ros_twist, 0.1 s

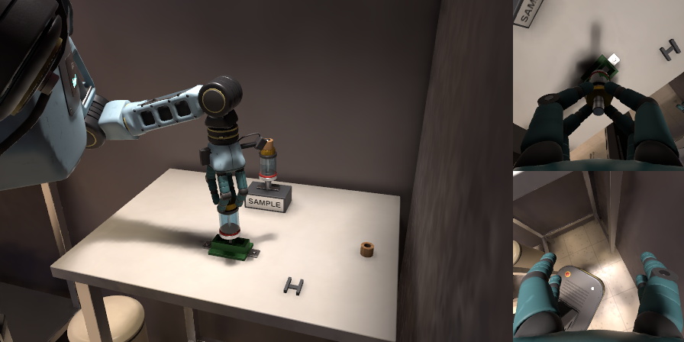R 281 -193 818, 49 38 -78, 46 -88 -14, 112, tips 19 -66 131, 19 66 131, -19 66 131, -19 -66 131. L 363 185 985, 1 1 -100, 5 -100 -1, 13, tips 19 15 129, 19 -14 129, -19 -15 129, -19 15 129. Base. Camera 139 -546 1401, 34 84 -42, 93 -38 -2

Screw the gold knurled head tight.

right_twist: {linear: {x: 0.000, y: 0.000, z: 0.000}, angular: {x: 0.00, y: 0.00, z: 0.00}}
right_gripper: {position: 0.112}
right_thumb: {thumb_x: 0.000, thumb_y: 0.000, thumb_z: 0.000}
right_index: {index_x: 0.000, index_y: 0.000, index_z: 0.000}
right_middle: {middle_x: 0.000, middle_y: 0.000, middle_z: 0.000}
right_ring: {ring_x: 0.000, ring_y: 0.000, ring_z: 0.000}
left_twist: {linear: {x: 0.000, y: -0.004, z: -0.002}, angular: {x: 0.00, y: -0.01, z: -1.95}}
left_gripper: {position: 0.000}
left_thumb: {thumb_x: 0.000, thumb_y: 0.000, thumb_z: 0.000}
left_index: {index_x: 0.000, index_y: 0.000, index_z: 0.000}
left_middle: {middle_x: 0.000, middle_y: 0.000, middle_z: 0.000}
left_ring: {ring_x: 0.000, ring_y: -0.011, ring_z: -0.005}
cmd_vel: {linear: {x: 0.000, y: 0.000}, angular: {z: 0.00}}
